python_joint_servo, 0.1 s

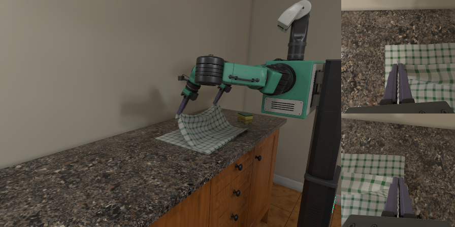R joints 104 59 -106 130 65 -73 -105, 502 -159 154, 47 0 -88, 0 -100 0, 2. L joints 109 63 -112 130 65 -73 -102, 502 193 152, 47 5 -88, 10 -99 0, 2. Torso joints 828. Camera -171 1014 405, 65 -72 -24, -75 -67 0
right.servo_j([1.813, 1.033, -1.858, 2.266, 1.137, -1.281, -1.824])
right.gripper.move(0.002)
left.servo_j([1.899, 1.100, -1.956, 2.274, 1.141, -1.275, -1.783])
left.gripper.move(0.002)
torso.move(0.828)

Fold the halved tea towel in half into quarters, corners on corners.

right.servo_j([1.776, 0.979, -1.874, 2.190, 1.117, -1.242, -1.838])
left.servo_j([1.899, 1.084, -2.035, 2.245, 1.065, -1.212, -1.752])
left.gripper.move(0.003)
torso.move(0.827)
